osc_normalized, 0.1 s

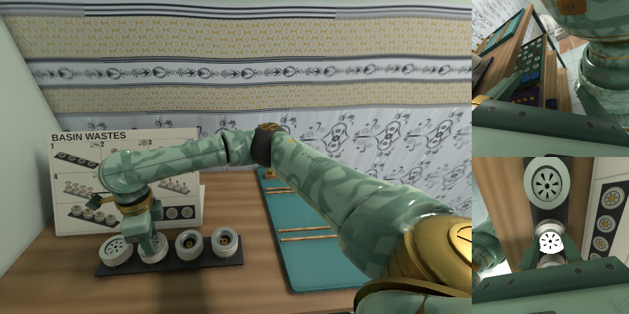R 521 -103 75, -1 0 -100, 88 -47 -1, 42. L 272 37 -18, -35 -82 -45, -53 57 -63, 110. Base. Head -43 33. Camera 169 -61 504, 61 -57 -54, -68 -73 0

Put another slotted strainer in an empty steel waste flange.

[-0.002, -0.004, -0.005, 0.000, 0.000, 0.000, 0.05, 0.000, 0.000, 0.000, 0.000, 0.000, 0.000, -1.00, 0.000, 0.000, 0.000, 0.000, 0.000]
